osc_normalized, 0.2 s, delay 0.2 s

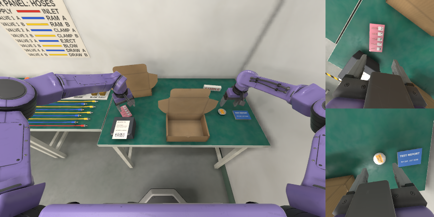R 624 -403 108, 11 0 -99, 0 -100 0, 72. L 601 215 112, 11 3 -99, 48 -88 2, 75. Base. Head 0 52. Camera 126 0 698, 62 0 -79, 0 -100 0

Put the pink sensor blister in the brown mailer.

[0.000, 0.000, 0.000, 0.000, 0.000, 0.000, -0.54, 0.003, 0.005, 0.000, 0.000, 0.000, 0.000, -0.59, 0.000, 0.000, 0.000, 0.000, 0.000]
